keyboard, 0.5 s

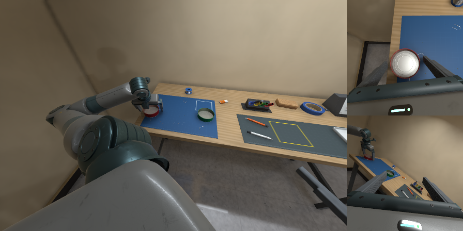R 376 269 119, -22 7 97, 90 -38 23, 128. L -144 488 559, 1 88 47, 100 0 -1, 128. Camera 513, 0 70 72, 100 0 0

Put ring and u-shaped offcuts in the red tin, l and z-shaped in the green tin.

L> d1 r12 w5 x36
